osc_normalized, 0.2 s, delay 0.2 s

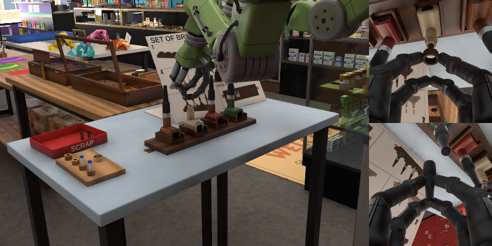R 542 -143 184, 25 24 -94, -70 71 0, 7, tips 18 -12 146, 18 11 146, -18 5 145, -18 -6 146. L 505 -2 133, 35 -7 -93, 21 98 0, 16, tips 18 16 146, 18 -16 146, -18 -6 143, -18 6 143. Base. Camera -317 713 401, 72 -61 -32, -66 -75 -3

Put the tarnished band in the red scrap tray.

[0.000, 0.000, 0.000, 0.000, 0.000, 0.000, 1.00, 0.003, 0.005, -0.007, 0.000, 0.000, 0.000, 0.000, 0.000, 0.000, 0.000, 0.000, 0.000, 0.075, 0.122, 0.112, 0.001, 0.002, 0.087, 0.98, 0.000, 0.000, 0.000, 0.000, 0.000, 0.000, 0.000, 0.000, 0.000, 0.000, 0.000, 0.000, 0.000, 0.000, 0.000]
